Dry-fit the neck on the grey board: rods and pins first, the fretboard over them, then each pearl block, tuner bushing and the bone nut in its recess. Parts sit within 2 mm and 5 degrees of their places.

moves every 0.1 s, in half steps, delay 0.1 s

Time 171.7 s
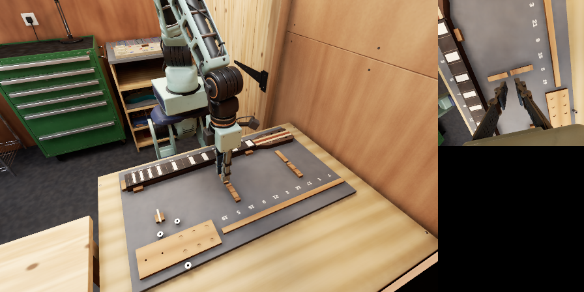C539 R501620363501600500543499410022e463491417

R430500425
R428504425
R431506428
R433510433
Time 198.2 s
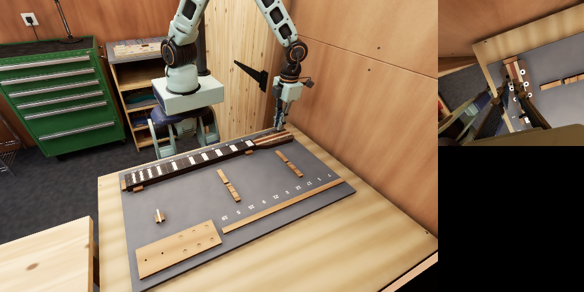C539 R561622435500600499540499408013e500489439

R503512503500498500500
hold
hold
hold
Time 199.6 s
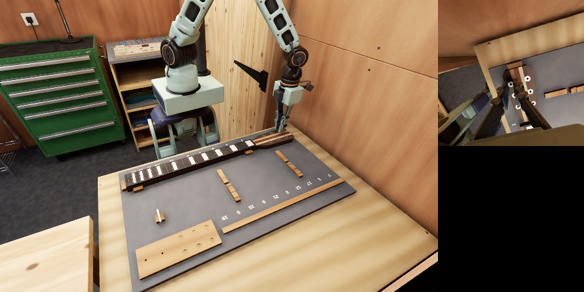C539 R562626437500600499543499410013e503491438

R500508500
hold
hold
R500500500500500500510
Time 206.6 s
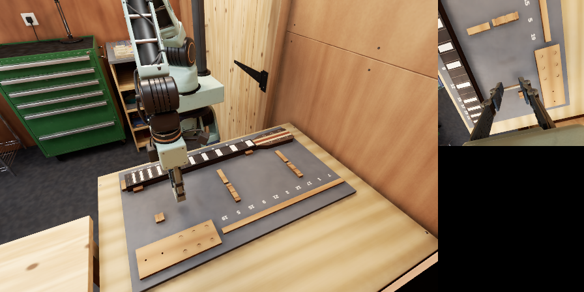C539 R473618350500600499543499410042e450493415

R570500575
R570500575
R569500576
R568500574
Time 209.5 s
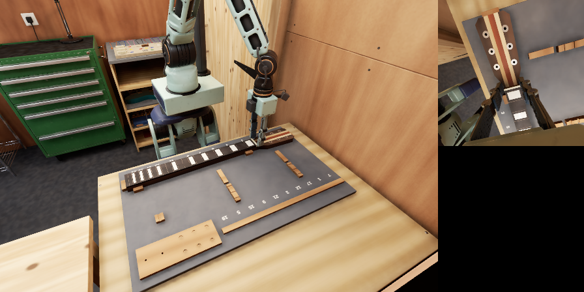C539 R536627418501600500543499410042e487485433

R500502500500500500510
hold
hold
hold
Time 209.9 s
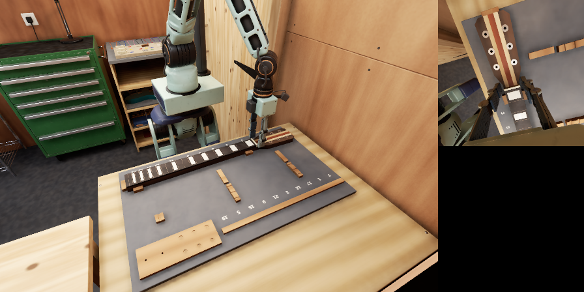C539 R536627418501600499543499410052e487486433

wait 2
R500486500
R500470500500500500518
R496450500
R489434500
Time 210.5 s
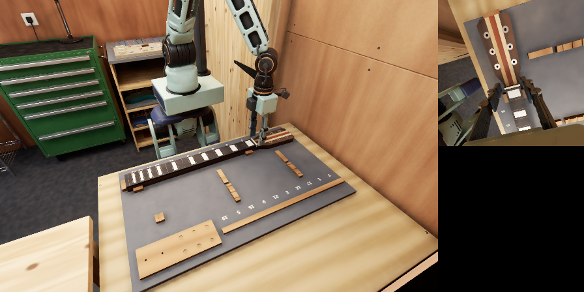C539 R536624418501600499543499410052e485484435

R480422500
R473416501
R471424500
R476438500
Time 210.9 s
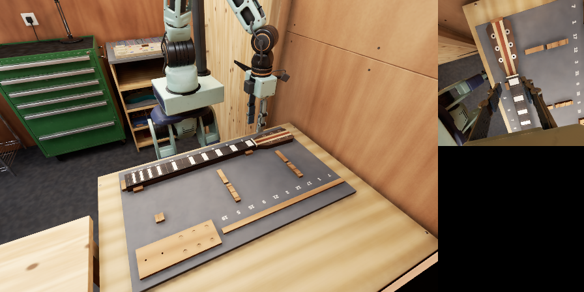C539 R532607418501600499543499410054e474477447

R483458499
R489476500
hold
R497498501
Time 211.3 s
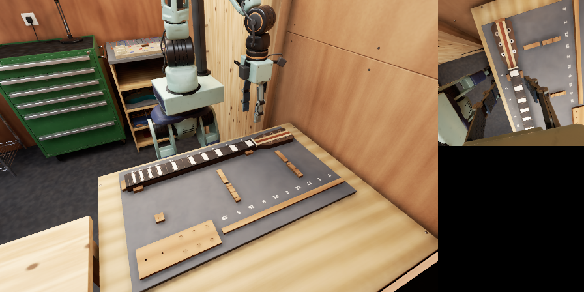C539 R528598418501600499543499410070e469474457

hold
R500500500
hold
hold
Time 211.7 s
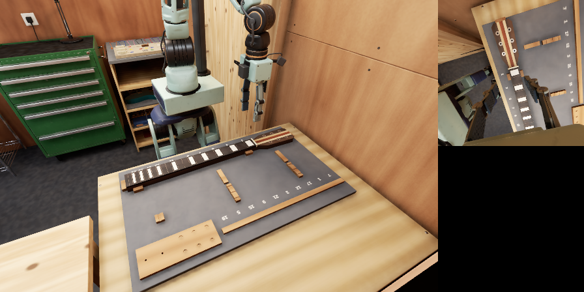C539 R528597418500600499543499410070e469474458

hold
hold
hold
hold
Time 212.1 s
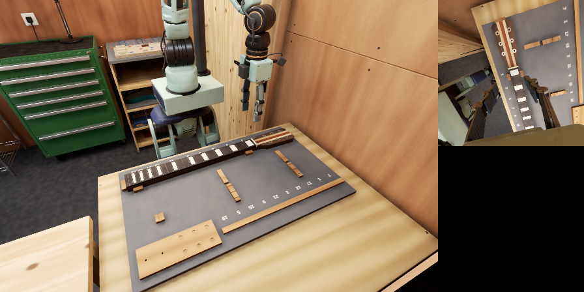C539 R528597418500600499543499410070e469474457

hold
hold
hold
hold
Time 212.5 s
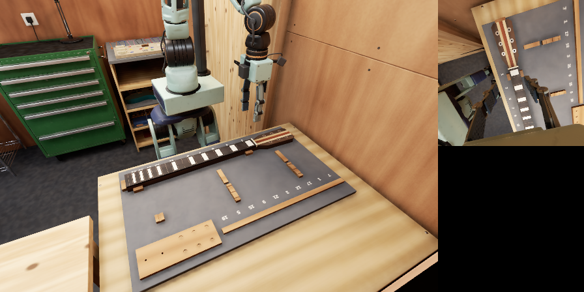C539 R528597418500600499543499410070e469474457

done
